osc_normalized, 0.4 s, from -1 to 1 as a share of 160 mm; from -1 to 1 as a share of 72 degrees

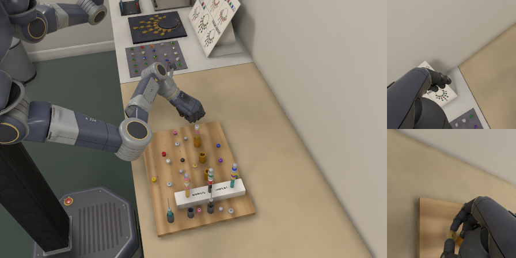R 568 15 88, 5 1 -100, 86 -50 3, 5, tips 18 32 106, 18 60 108, 6 43 71, -10 40 63, -21 39 57. L 505 339 417, 0 0 -100, -100 0 0, 96, tips 15 12 123, 21 -106 124, 4 -106 125, -13 -107 122, -28 -104 102. Base. Camera 390 -814 974, 15 65 -74, 97 -23 -1

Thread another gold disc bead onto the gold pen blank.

[0.008, -0.353, 0.481, 0.000, 0.000, 0.000, 1.00, -0.004, 0.014, 0.001, -0.004, -0.007, -0.003, 0.000, 0.000, -0.018, 0.001, 0.000, -0.016, -0.003, 0.002, -0.014, 0.000, -0.002, 0.001, 0.000, 0.000, 0.000, -1.00, 0.000, 0.000, 0.000, 0.000, 0.000, 0.000, 0.000, 0.000, 0.000, 0.000, 0.000, 0.000, 0.000, 0.000, 0.000, 0.000, 0.000, 0.000]
